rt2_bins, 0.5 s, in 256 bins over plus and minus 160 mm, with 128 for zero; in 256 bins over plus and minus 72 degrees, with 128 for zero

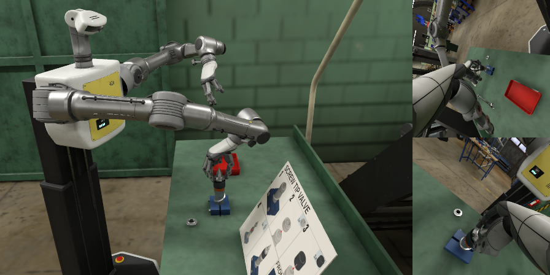R 565 15 139, -1 1 -100, -91 -42 0, 32, tips 14 25 134, 26 73 135, 6 73 135, -11 46 61. L 449 349 336, 44 12 -89, -3 99 12, 104, tips 9 10 133, 26 -112 135, 6 -113 135, -11 -44 71. Base. Camera 915 -1043 784, -32 86 -40, 94 34 -2

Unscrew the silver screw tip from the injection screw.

0 128 128 128 128 128 161 213 127 128 128 128 128 128 128 128 128 128 128 128 128 128 128 128 128 128 0 128 128 128 128 128 128 128 128 128 128 128 128 128 128 128
